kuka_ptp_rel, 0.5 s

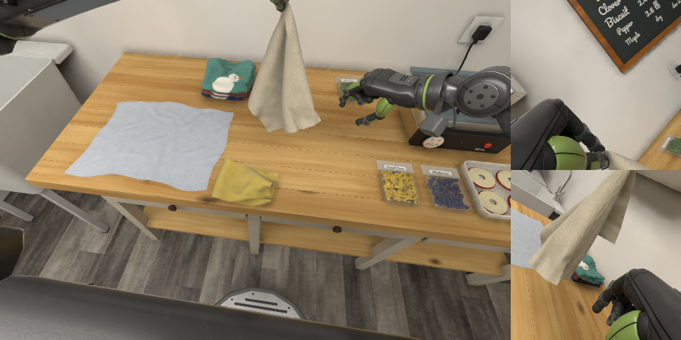R joints 75 60 -76 105 95 -34 -16, 538 -148 1051, 23 30 -93, 55 74 38, 25, tips 15 19 124, 15 74 125, 6 44 74, -10 40 66, -22 39 59. L joints 103 39 -79 113 50 -60 61, 553 30 1256, 49 -26 -84, -75 36 -55, 0, tips 15 -42 126, 16 -56 127, 7 -45 63, -10 -43 56, -22 -41 51. Torso joints 470. Base. Head 8 56. Camera 106 9 1427, 55 8 -83, 14 -99 0

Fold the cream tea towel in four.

R: PTP_REL {A1 -15.55, A2 9.06, A3 8.42, A4 6.97, A5 19.44, A6 9.94, A7 -25.23}
R: GRIP(24.5)
L: PTP_REL {A1 2.28, A2 1.63, A3 1.31, A4 -1.09, A5 2.23, A6 3.72, A7 -3.07}
